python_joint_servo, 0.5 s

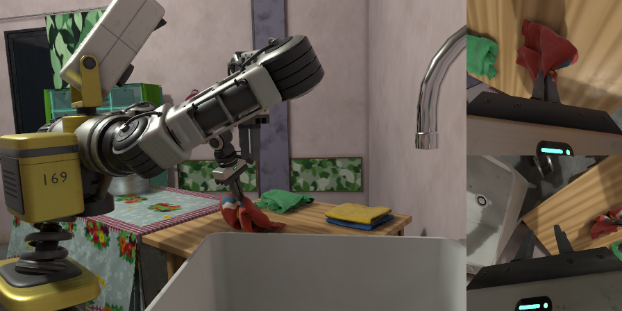R joints 134 56 -107 120 -59 96 -102, 333 -216 292, 0 -1 -100, 28 96 -1, 39. L joints 101 14 -109 89 80 -70 171, 522 24 121, 36 3 -93, -93 -5 -36, 4. Torso joints 305. Base. Camera -309 -838 400, 68 72 -12, 72 -69 -5
right.servo_j([2.343, 0.979, -1.871, 2.099, -1.034, 1.681, -1.772])
right.gripper.move(0.039)
left.servo_j([1.764, 0.247, -1.896, 1.546, 1.395, -1.229, 2.984])
left.gripper.move(0.004)
torso.move(0.305)
base.move(0.000, 0.000, 0.000)

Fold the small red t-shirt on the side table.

right.servo_j([2.343, 0.979, -1.871, 2.099, -1.035, 1.680, -1.772])
left.servo_j([1.388, 0.313, -1.544, 1.685, 0.995, -1.511, 3.014])
left.gripper.move(0.001)
